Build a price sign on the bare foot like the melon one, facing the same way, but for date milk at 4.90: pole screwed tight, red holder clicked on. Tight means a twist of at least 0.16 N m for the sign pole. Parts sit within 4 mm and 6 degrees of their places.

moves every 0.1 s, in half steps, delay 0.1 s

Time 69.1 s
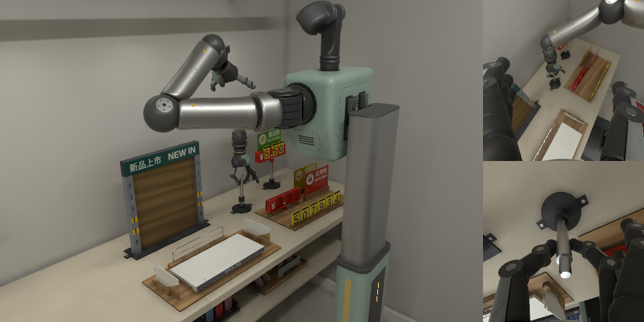C520 R491689701502600500594498535011t500485644i523577645m500513646r477577645e552580691 L487558619521552583596506472126t500576645i523426647m500426647r477426647e445559501

R502510498
R504508499
R504506499
R502504498
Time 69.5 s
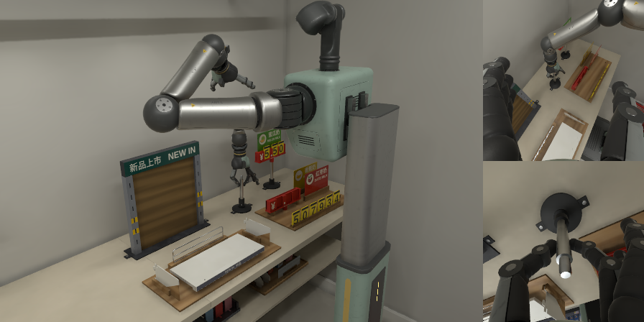C520 R490692701502600499594498535011t500485644i523577645m500513646r477577645e552581690 L486558619521552583596506472126t500576645i523426647m500426647r477426647e445559501

R500504498
R498504498
R500502498
R502500498
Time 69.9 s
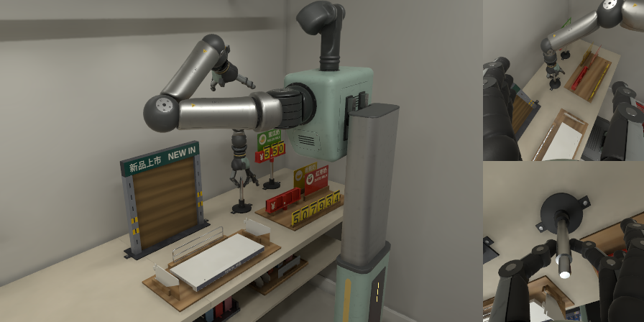C520 R490693700502600499594498535011t500485644i523577645m500513646r477577645e551582689 L487558619521552583596506472126t500576645i523426647m500426647r477426647e445559501

hold
hold
R502500500500528500500
R502500500502560500500
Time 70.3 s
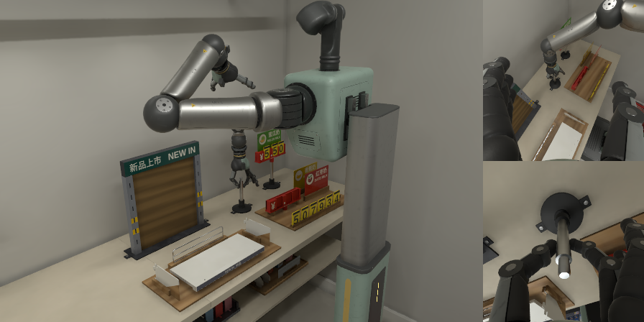C520 R490693700503600499598498522011t500485644i523577645m500513646r477577645e551583689 L487558619521552583596506472126t500576645i523426647m500426647r477426647e445559501

R504500499502586500500
R504500499502600500500
R504500499502606500500
R504500499502610498500
